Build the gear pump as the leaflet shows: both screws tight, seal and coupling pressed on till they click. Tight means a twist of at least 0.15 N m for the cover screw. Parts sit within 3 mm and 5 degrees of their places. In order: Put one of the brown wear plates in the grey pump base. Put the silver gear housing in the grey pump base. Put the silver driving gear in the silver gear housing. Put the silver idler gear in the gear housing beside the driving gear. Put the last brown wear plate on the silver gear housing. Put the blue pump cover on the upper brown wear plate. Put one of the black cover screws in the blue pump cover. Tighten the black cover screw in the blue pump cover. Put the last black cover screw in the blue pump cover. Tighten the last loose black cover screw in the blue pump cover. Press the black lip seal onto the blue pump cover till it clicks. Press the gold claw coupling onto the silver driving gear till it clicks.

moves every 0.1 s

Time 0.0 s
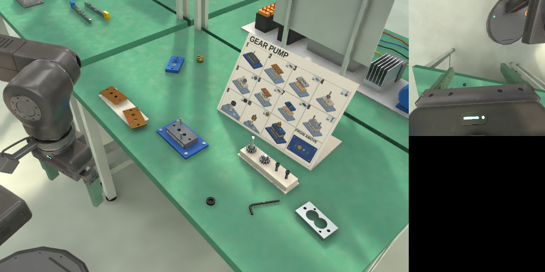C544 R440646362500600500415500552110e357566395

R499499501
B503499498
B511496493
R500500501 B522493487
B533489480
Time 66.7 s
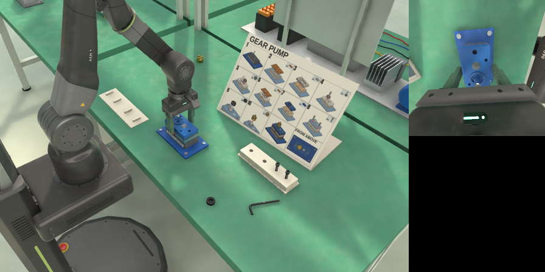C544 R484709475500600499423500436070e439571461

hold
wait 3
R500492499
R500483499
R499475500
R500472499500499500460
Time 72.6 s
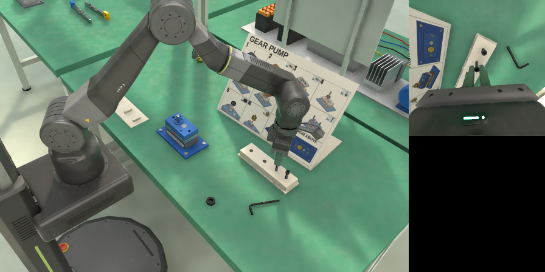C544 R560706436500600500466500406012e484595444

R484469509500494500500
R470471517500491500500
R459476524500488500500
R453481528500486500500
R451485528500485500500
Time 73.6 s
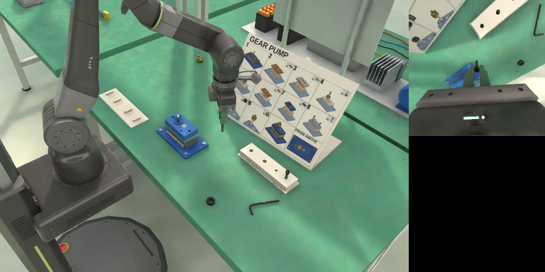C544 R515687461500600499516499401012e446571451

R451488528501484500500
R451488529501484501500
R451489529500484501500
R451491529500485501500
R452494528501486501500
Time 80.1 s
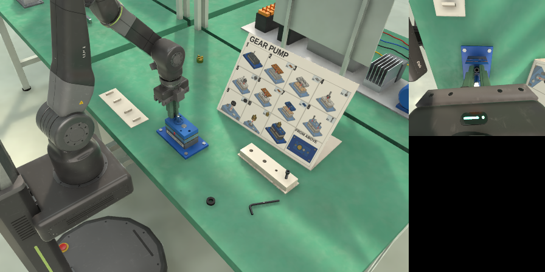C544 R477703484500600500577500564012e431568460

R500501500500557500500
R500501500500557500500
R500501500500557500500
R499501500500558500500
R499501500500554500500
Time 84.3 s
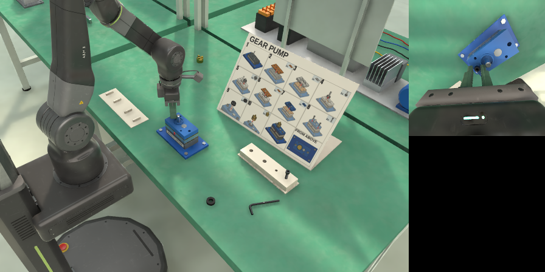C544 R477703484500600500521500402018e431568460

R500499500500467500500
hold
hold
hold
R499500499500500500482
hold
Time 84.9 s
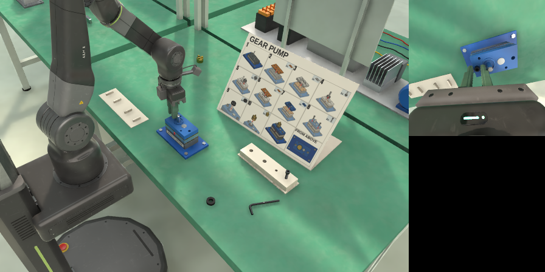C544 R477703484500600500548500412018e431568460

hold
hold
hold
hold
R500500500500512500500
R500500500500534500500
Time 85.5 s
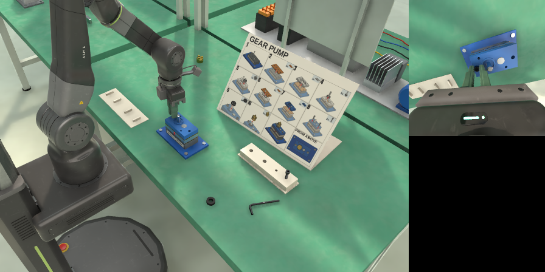C544 R477703484500600500542500409012e431568460

R500500500500551500500
R500500500500556500500
R500500500500556500500
R500500500500556500500
R500500500500556500500
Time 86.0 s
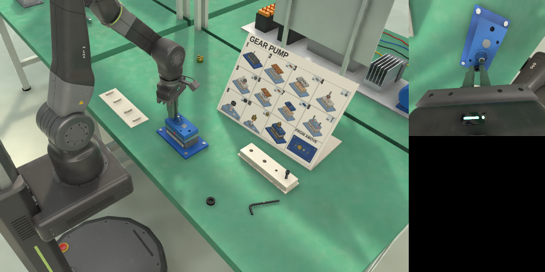C544 R477703484500600500448500415012e431568460

R500500500500556500500
R500500500500556500500
R500500500500556500500
R500500500500556500500
R500500500500556500500
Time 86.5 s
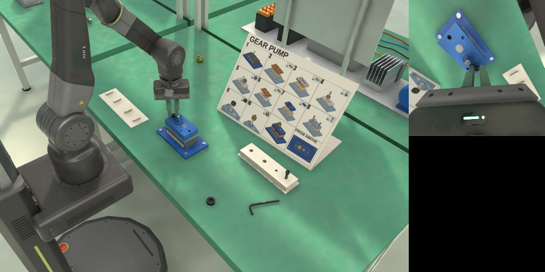C544 R477703484500600500400500501012e431568460

R499500500500556500500
R499500500500556500500
R499500500500556500500
R499500500500557500500
R499500500500556500500
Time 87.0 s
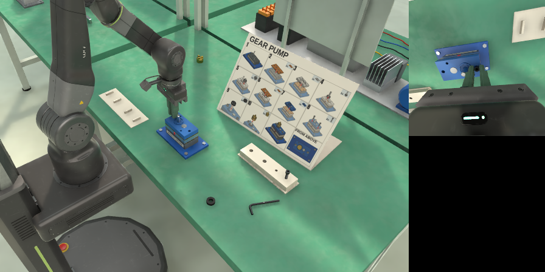C544 R478703484500600500450500587012e431568460

R499500500500556500500
R499500500500556500500
R499500500500556500500
R499500500500556500500
R499500500500556500500
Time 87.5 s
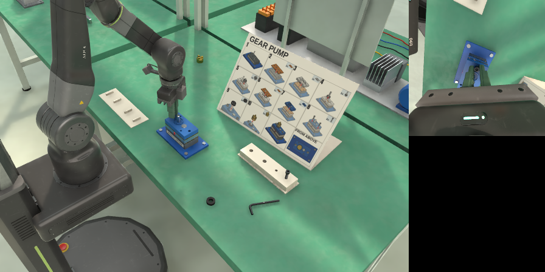C544 R478703484500600500549500587012e431568460

R499500500500557500500
R499500500500557500500
R499500500500556500500
R499500500500556500500
R499500500500556500500
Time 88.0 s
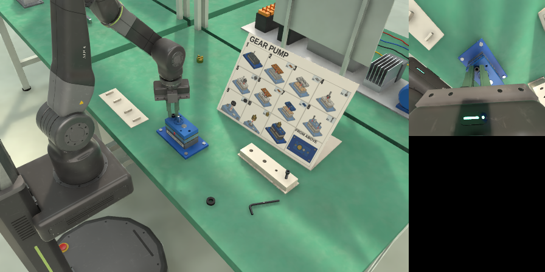C544 R477703484500600500600500502012e431568460

R499500500500556500500
R500500500500544500500
R500500500500522500500
hold
hold
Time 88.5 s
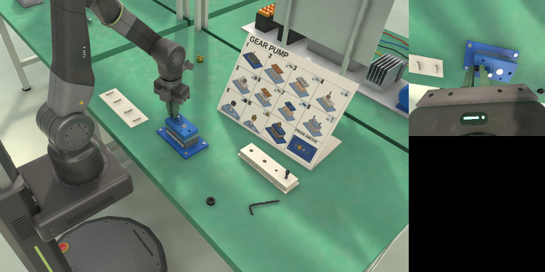C544 R477703484500600500583500445012e431568460

R500500500500500499514
R500500500500500499505
hold
hold
R499500500500496500500
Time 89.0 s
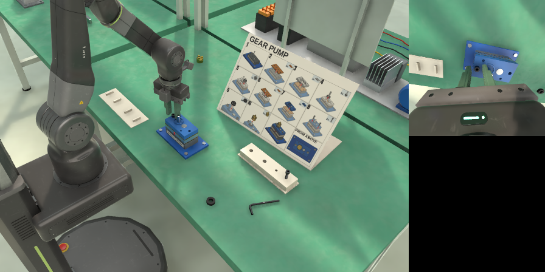C544 R477703484500600500583500445026e431568460

R500500500500477500500
R500500499500456500500
R500500499500446500500
R499499499500445500500
R499499500500444500500
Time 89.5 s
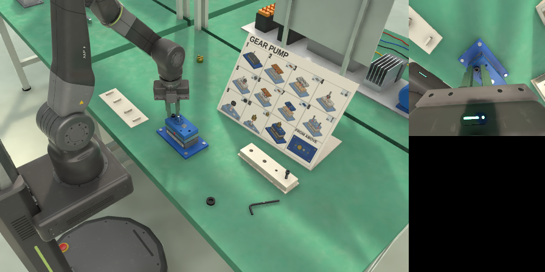C544 R478703484500600500599500515017e431568460

R499500500500444500500
R500500499500444500500
R500500499500444500500
R500500500500444500500
R499500500500445500500
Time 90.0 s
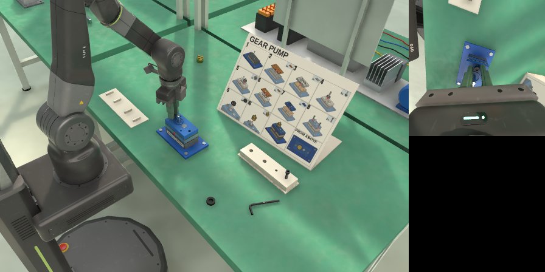C544 R478704484500600500538500593017e431568460

R499499500500445500500
R499499499499444500500
R500500499499444500500
R500500500500444500500
R500500500500444500500
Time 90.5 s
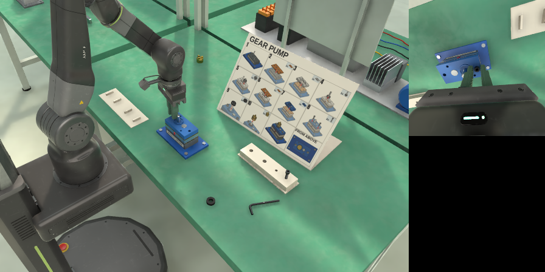C544 R477704484500600500440500580017e431568460

R499499500500444500500
R499500500500444500500
R500500499500445500500
R500500499500445500500
R500499500500444500500
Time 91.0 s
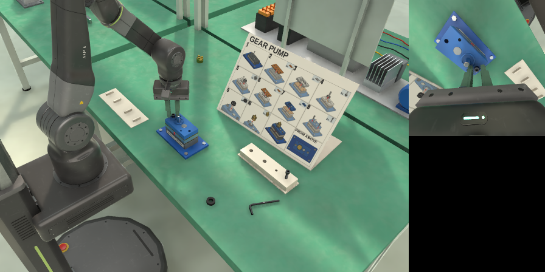C544 R477704484500600500400500491017e431568460

R499499500500444500500
R499500500500444500500
R500500499500444499500
R500500499500444499500
R499499500500444500500
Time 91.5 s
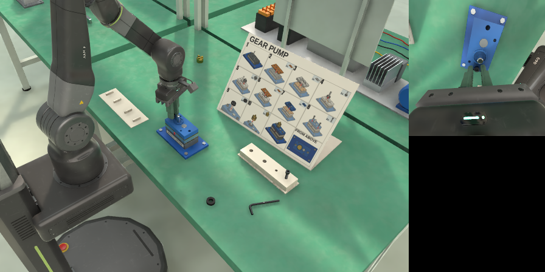C544 R477704484500600500457500410017e431568460

R499499500500445500500
R500500500500445500500
R500500499500448500500
R500500499500467500500
R500499500500488500500
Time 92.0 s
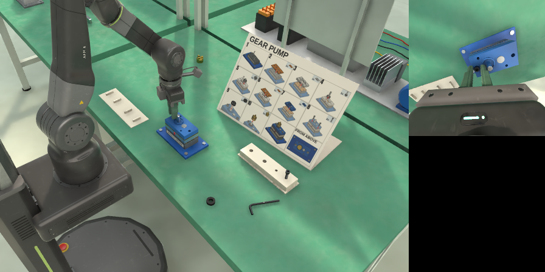C544 R477704484500600500543500410017e431568460

R499499500500498500500
hold
R500500499500500500483
hold
hold
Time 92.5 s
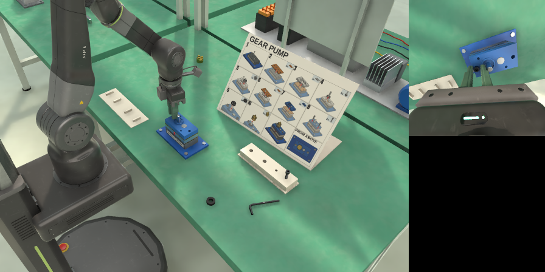C544 R478703484500600500545500411011e431568460

R499500500
hold
hold
R499500500500504500500
R499500499500523500500
R499500499500543500500
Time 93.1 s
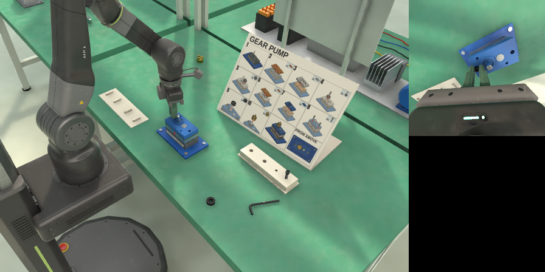C544 R478703484500600500524500403011e431568460

R499500499500554500500
R499500500500556500500
R499500500500556500500
R499500500500555500500
R499500500500556500500
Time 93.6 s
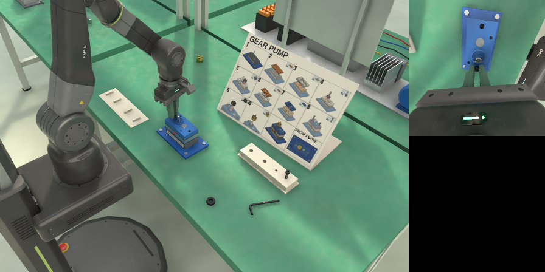C544 R477704484500600500430500429011e431568460

R499500500500556500500
R499500500500556500500
R499500500500556500500
R499500500500556500500
R499500500500555500500
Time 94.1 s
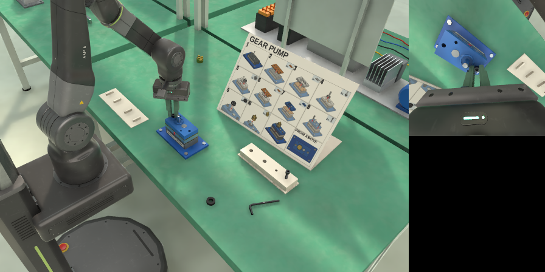C544 R477704484500600500403500524011e431568460

R499500500500555500500
R499500500500556500500
R499500500500556500500
R499500500500556500500
R500500500500556500500
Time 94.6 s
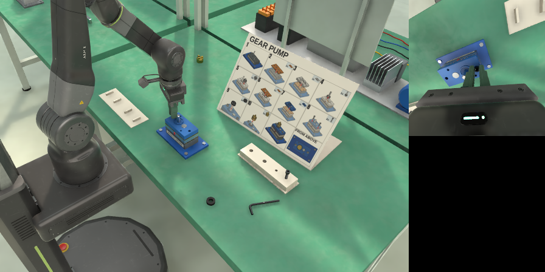C544 R477704484500600500470500596011e431568460

R500500500500556500500
R500500500500556500500
R499500500500556500500
R499500500500555499500
R499500500500555499500
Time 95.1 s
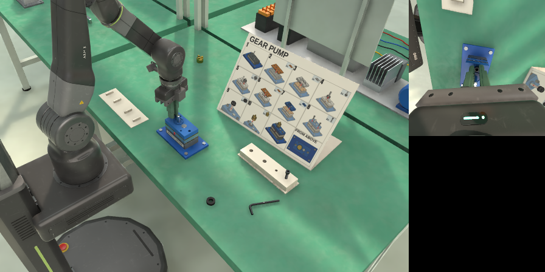C544 R477704484500600499566500575011e431568460

R499500499501556500500
R499500499501556500500
R499500499500556500500
R499500499500556500500
R499500499500556500500
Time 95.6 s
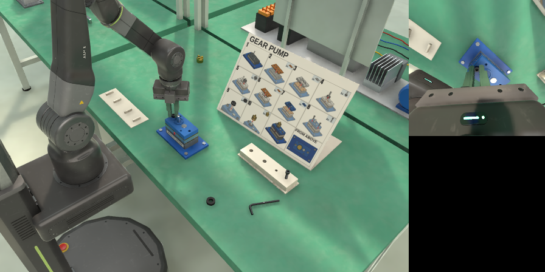C544 R477704484500600500598500481011e431568460

R499500499500552500500
R499500499500533500500
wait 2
R499500499500500500500
hold
R499500499500500500515
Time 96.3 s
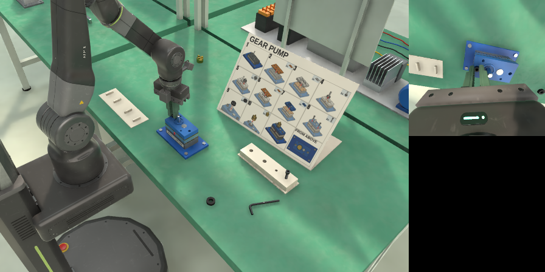C544 R477704484500600500583500445011e431568460

R499500499500499500506
hold
hold
R499500499500500500500
hold
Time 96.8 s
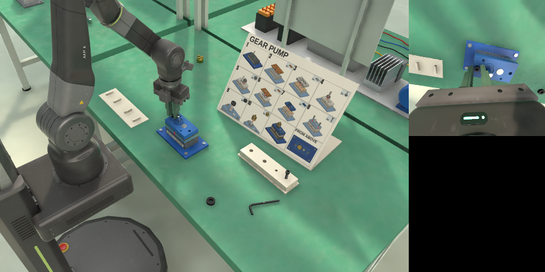C544 R477704483500600500583500445017e431568460

R500500500500496500500
R500499500500477500500
R500499500500456500500
R500500500500446500500
R500500500500445500500
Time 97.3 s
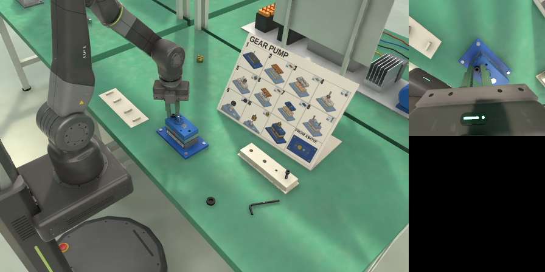C544 R477704484500600500600500505017e431568460

R500500500500444500500
R499499499500444500500
R499499499500444500500
R499500499500444500500
R500500500500444500500
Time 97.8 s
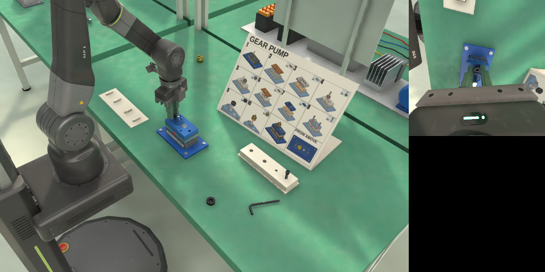C544 R477704483500600500547500588017e431568460

R500500500500445500500
R500500500500445500500
R499500499500444500500
R499499500500444500500
R500499500500444500500
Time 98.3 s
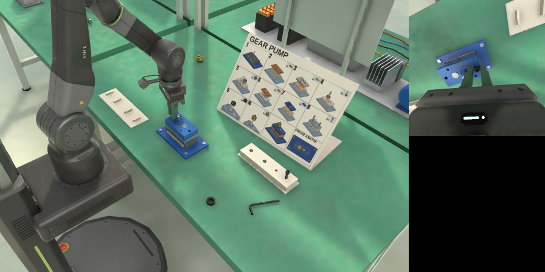C544 R477704484500600500449500586017e431568460

R500500500500444500500
R500500499500444500500
R499499499500444499500
R499499500500444499500
R499500500500445500500
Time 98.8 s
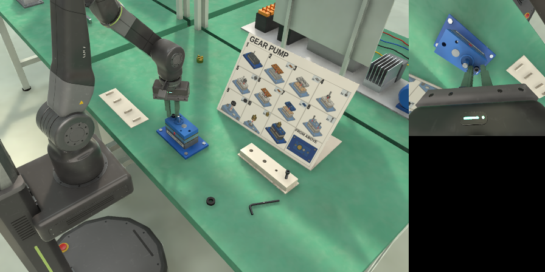C544 R477704484500600500400500500017e431568460

R500500500500445500500
R500500499500444500500
R500500499500444499500
R500500500500444499500
R499499500500444500500
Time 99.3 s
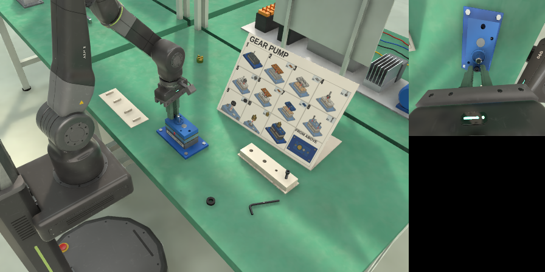C544 R477704484500600500448500415017e431568460

R499499500500444500500
R500500499500445500500
R500500499500445500500
R500500500500448500500
R500499500500467500500
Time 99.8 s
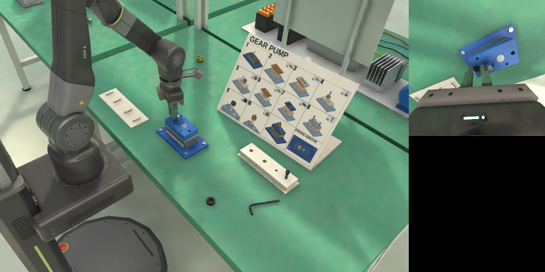C544 R477704484500600500541500409017e431568460

R499499500500487500500
hold
hold
hold
R500499499500501500483
hold
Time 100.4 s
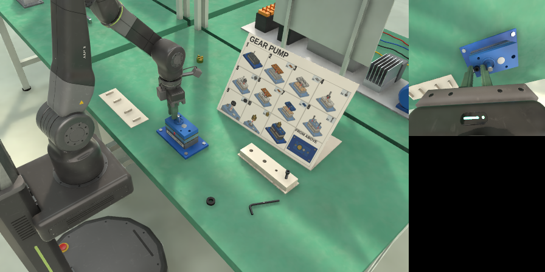C544 R477704483500600500545500410017e431568460

hold
hold
hold
hold
R500500499500503499500
R500500499500522499500
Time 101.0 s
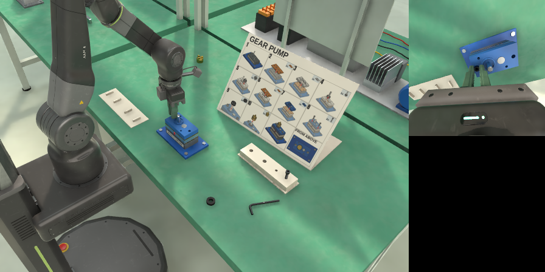C544 R477704484500600500543500410012e431568460

R500500500500544500500
R500500499500554500500
R500500499500556500500
R500500499500556500500
R500500499500556500500
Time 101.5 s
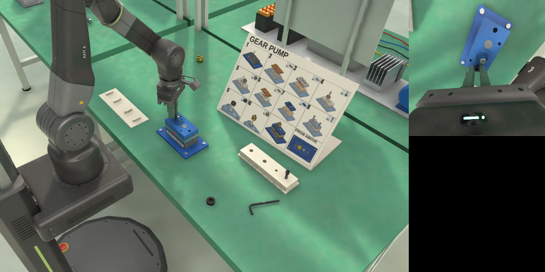C544 R477704484500600500454500411012e431568460

R500500499500556500500
R500500499500556500500
R500500499500556500500
R499500499500556500500
R499500499500556500500
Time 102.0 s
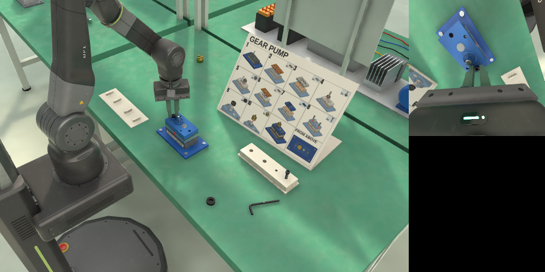C544 R477704484500600500400500494012e431568460

R499500499500556500500
R499500499500556500500
R499500499500556500500
R499500499500556500500
R499500499500556500500
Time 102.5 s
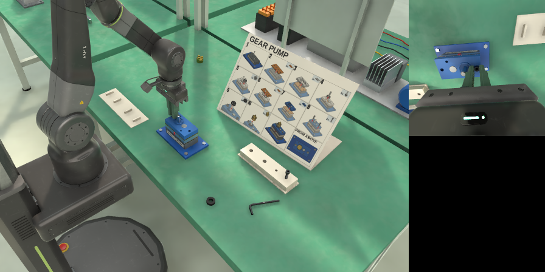C544 R478704484500600500444500583012e431568460

R499500499500556500500
R499500499500555500500
R499500499500555500500
R499500499500556500500
R499500499500556500500
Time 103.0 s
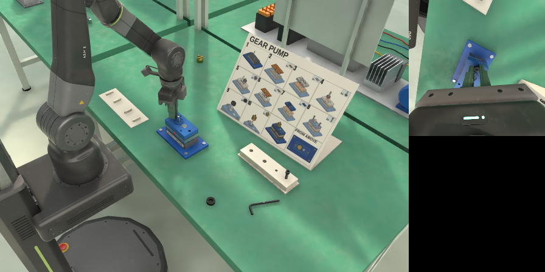C544 R478704484500600500541500591012e431568460

R499500500500556500500
R499500500500556500500
R499500500501556500500
R499500500501556500500
R499500500500556500500
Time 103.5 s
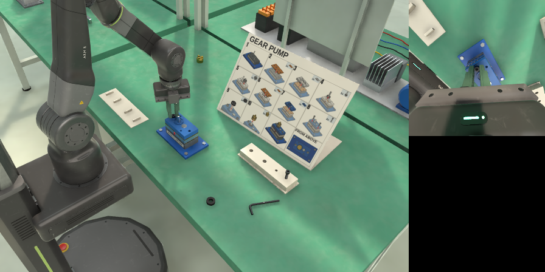C544 R477704484500600500599500511012e431568460

R499500500500556500500
R499500500500552500500
R499500500500533500500
R500500500500512500500
R500500500500502500500
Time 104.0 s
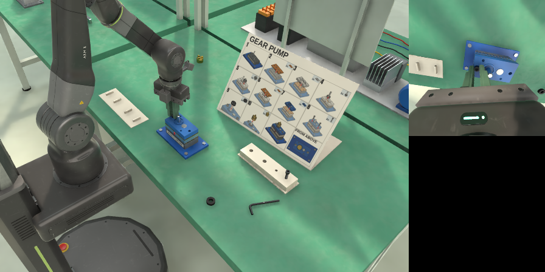C544 R477704484500600500583500444012e431568460

hold
R500500500500500500514
R500500500500500500505
hold
hold
hold
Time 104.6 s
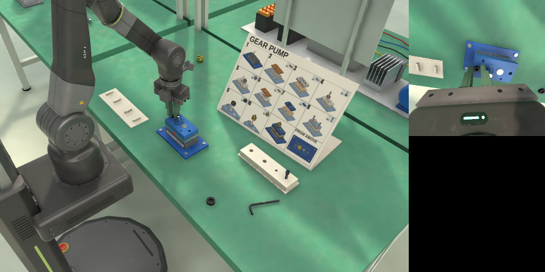C544 R478704484500600500583500444017e431569461

hold
R499500499500496500500
R499500499500477500500
R500499500500457500500
R500499500500446500500
R500500500501444500500
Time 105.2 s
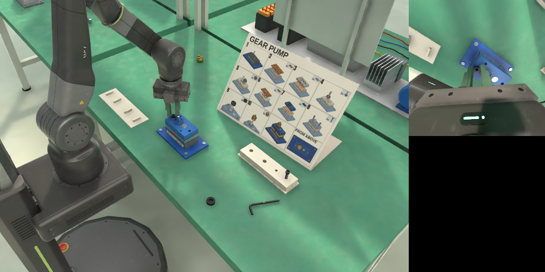C544 R478704484500600499600500493017e431568461

R499500499501444500500
R499499499500445500500
R500499500500444500500
R500500500500444500500
R500500499500444500500
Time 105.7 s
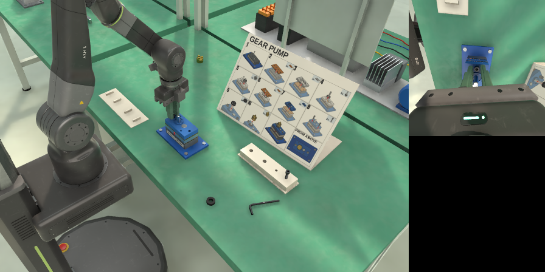C544 R478704484500600500557500582017e431568460

R499500500500444500500
R499500500500444500500
R500500500500445500500
R500499499500445500500
R500499499500444500500
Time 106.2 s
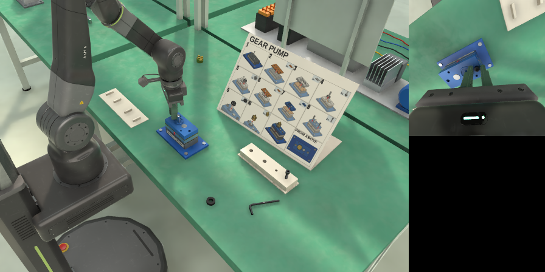C544 R478704484500600500460500591017e431568461

R499500500500444500500
R499500500500444499500
R500500500500444499500
R500499499500444500500
R500500499500444500500
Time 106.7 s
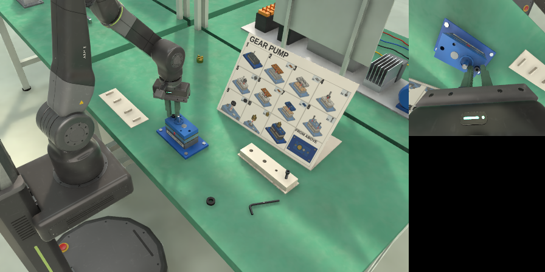C544 R478704484500600500401500512017e431568460

R499500500500445500500
R499500500500445500500
R500499500500444500500
R500499499500444500500
R500499499500444499500
